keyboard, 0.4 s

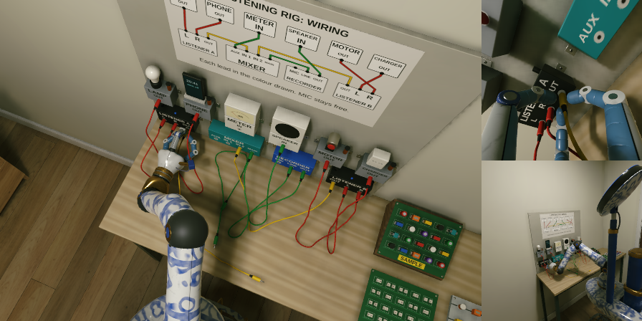R -165 1172 574, 37 6 93, -3 100 -5, 19, tips 0 -18 132, 15 9 133, -15 9 133. Base. Camera 1282, 1 93 38, 100 -1 0

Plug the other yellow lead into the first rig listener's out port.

> d1 f2 w1 x5 thumb 0 3 0 index -3 -2 0 middle 4 -2 0
